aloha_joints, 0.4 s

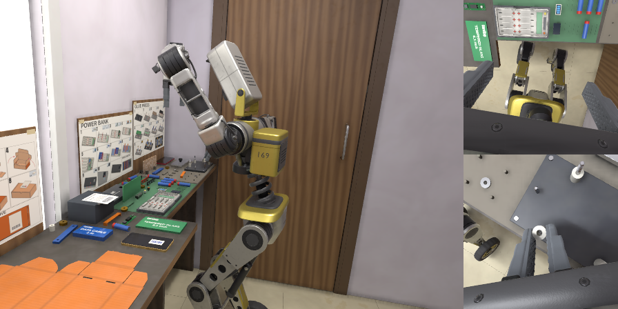R joints 60 89 -70 98 -72 62 128, 411 -422 71, 26 35 -90, 81 -58 0, 15. L joints 152 21 -110 88 -34 99 -118, 334 69 420, 0 0 -100, 0 -100 0, 110. Torso joints 366. Base. Camera -343 1161 515, 34 -91 -23, -93 -37 7
[2.650, 0.367, -1.915, 1.540, -0.593, 1.733, -2.067, 1.00, 1.039, 1.551, -1.221, 1.707, -1.251, 1.090, 2.235, 0.14, 0.366, 0.000, 0.000, 0.000]

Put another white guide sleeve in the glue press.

[2.650, 0.367, -1.915, 1.541, -0.593, 1.733, -2.067, 1.00, 1.013, 1.541, -1.238, 1.696, -1.252, 1.051, 2.219, 0.08, 0.366, 0.000, 0.000, 0.000]
